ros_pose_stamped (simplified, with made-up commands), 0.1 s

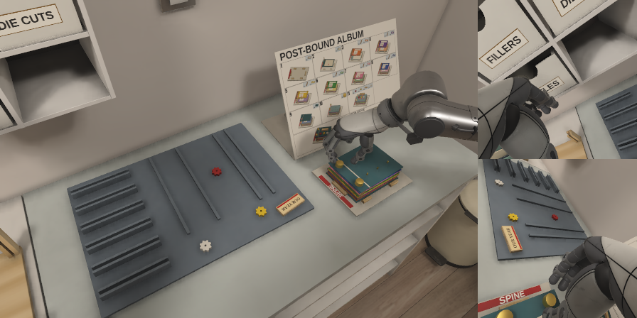R 499 -393 872, 0 -1 -100, 84 55 0, 32, tips 15 26 134, 25 75 136, 7 75 135, -11 43 71. L 673 250 1166, 0 0 -100, -100 0 0, 104, tips 9 10 133, 25 -112 135, 7 -113 135, -11 -113 131. Base. Camera 253 168 1473, 51 -44 -74, -65 -76 0
right_pose: {position: {x: 0.4994, y: -0.3930, z: 0.8718}, orientation: {x: 0.476, y: 0.879, z: -0.003, w: 0.001}}
right_gripper: {position: 0.0324}
right_thumb: {thumb_x: 0.0145, thumb_y: 0.0260, thumb_z: 0.1339}
right_index: {index_x: 0.0255, index_y: 0.0746, index_z: 0.1357}
right_middle: {middle_x: 0.0067, middle_y: 0.0745, middle_z: 0.1355}
right_ring: {ring_x: -0.0111, ring_y: 0.0434, ring_z: 0.0713}
left_pose: {position: {x: 0.6734, y: 0.2499, z: 1.1661}, orientation: {x: -0.707, y: 0.707, z: 0.001, w: 0.000}}
left_gripper: {position: 0.1037}
left_thumb: {thumb_x: 0.0088, thumb_y: 0.0099, thumb_z: 0.1331}
left_index: {index_x: 0.0249, index_y: -0.1125, index_z: 0.1348}
left_middle: {middle_x: 0.0065, middle_y: -0.1125, middle_z: 0.1353}
left_ring: {ring_x: -0.0113, ring_y: -0.1132, ring_z: 0.1313}
base: {forward: 0.0000, left: 0.0000, turn_left: 0.000}

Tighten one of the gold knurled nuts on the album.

right_pose: {position: {x: 0.5062, y: -0.3945, z: 0.8727}, orientation: {x: 0.412, y: 0.911, z: 0.002, w: -0.001}}
right_gripper: {position: 0.0325}
right_thumb: {thumb_x: 0.0146, thumb_y: 0.0251, thumb_z: 0.1339}
right_index: {index_x: 0.0255, index_y: 0.0730, index_z: 0.1352}
right_middle: {middle_x: 0.0068, middle_y: 0.0733, middle_z: 0.1350}
right_ring: {ring_x: -0.0101, ring_y: 0.0434, ring_z: 0.0714}
left_pose: {position: {x: 0.6732, y: 0.2501, z: 1.1663}, orientation: {x: -0.707, y: 0.707, z: 0.001, w: 0.000}}
